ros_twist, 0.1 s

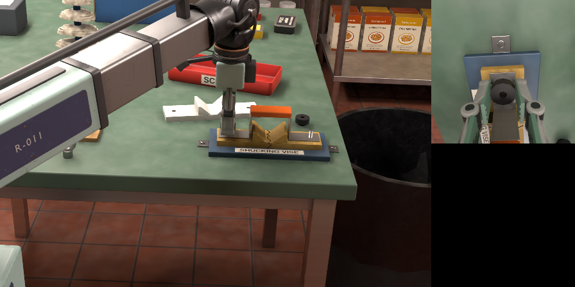R 573 -413 49, 0 0 -100, 100 -1 0, 27. Base. Camera -663 -397 653, 89 0 -46, 2 -100 4

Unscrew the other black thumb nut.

twist: {linear: {x: 0.000, y: 0.000, z: 0.000}, angular: {x: 0.00, y: 0.00, z: 2.23}}
gripper: {position: 0.000}
cmd_vel: {linear: {x: 0.000, y: 0.000}, angular: {z: 0.00}}
